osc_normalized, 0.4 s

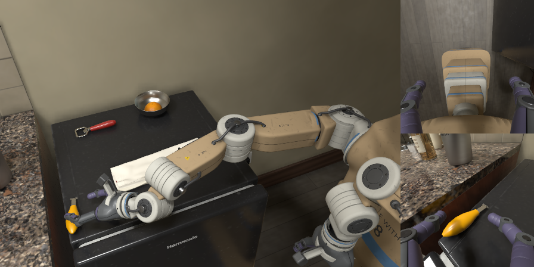R 714 -416 63, 66 -62 -42, -73 -66 -18, 65, tips 0 -41 146, 0 41 147. L 283 -20 71, 0 0 -100, 0 -100 0, 126, tips 0 75 146, 0 -74 147. Camera 653 196 775, -30 -69 -66, -92 40 0

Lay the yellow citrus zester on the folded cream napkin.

[0.098, -0.010, -0.102, 0.000, 0.000, 0.000, -0.16, 0.000, -0.023, 0.000, 0.000, 0.023, 0.000, 0.000, 0.000, 0.000, 0.000, 0.000, 0.000, -1.00, 0.000, 0.000, 0.000, 0.000, 0.000, 0.000]
